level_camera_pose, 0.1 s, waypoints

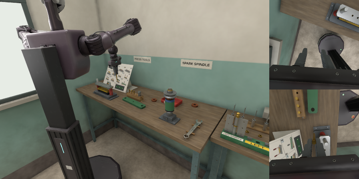R -195 318 1221, 0 100 0, -70 0 -71, 11. L -617 245 1322, 0 100 0, 87 0 -50, 38. Base. Camera 561, -3 37 93, 100 8 0
R451580555500600500430500429011 L346561580500600500587500450038 B500500500

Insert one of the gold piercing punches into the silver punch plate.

R445578558500600500430500428000 L346561580500600500586500449038
